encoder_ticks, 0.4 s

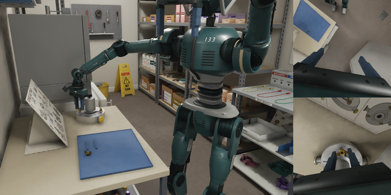R joints 73 75 -104 58 -77 61 -34, 391 -631 89, 1 0 -100, 25 -97 1, 35. L joints 139 18 -128 55 -43 104 -153, 520 190 564, 0 0 -100, 0 100 0, 110. Torso joints 493. Base. Camera 1070 621 594, -67 -67 -31, -71 71 0
2879,2900,861,2710,1176,2742,1661,35,3628,2248,595,2668,1561,3227,306,110,493,0,0,2048

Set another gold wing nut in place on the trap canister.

2861,2885,860,2690,1191,2730,1807,23,3627,2246,595,2666,1561,3227,305,110,493,0,0,2048
